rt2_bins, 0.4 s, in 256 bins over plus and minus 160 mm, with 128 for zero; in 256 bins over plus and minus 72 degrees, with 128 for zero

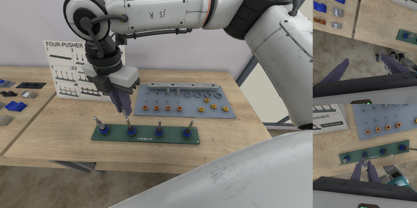R 398 -3 172, 0 0 -100, -67 -74 0, 21. L 392 443 256, 0 0 -100, 0 -100 0, 128. Base. Head -20 50. Camera 142 -26 479, 60 -22 -77, -34 -94 0

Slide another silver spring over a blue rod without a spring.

0 126 130 116 128 128 128 255 128 128 128 128 128 128 0 128 128 128 128 128
